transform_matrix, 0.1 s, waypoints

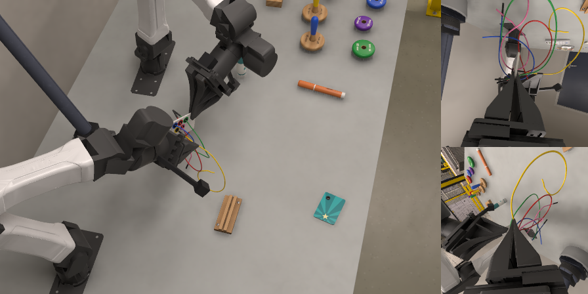R 275 -46 179, 21 75 -63, -29 -56 -77, 0. L 252 35 177, -46 -80 -38, 86 -51 6, 2. Camera 544 -771 1278, -16 55 -82, 97 23 -4
right matrix: 0.932 -0.293 0.212 0.275 -0.348 -0.562 0.750 -0.046 -0.101 -0.773 -0.626 0.179; gripper: 0.000
left matrix: 0.246 0.855 -0.455 0.252 0.297 -0.514 -0.805 0.035 -0.922 0.063 -0.381 0.177; gripper: 0.002

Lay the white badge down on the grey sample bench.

right matrix: 0.933 -0.293 0.211 0.275 -0.346 -0.557 0.755 -0.046 -0.103 -0.777 -0.620 0.181
left matrix: 0.258 0.853 -0.454 0.252 0.299 -0.517 -0.802 0.035 -0.919 0.071 -0.389 0.177; gripper: 0.000
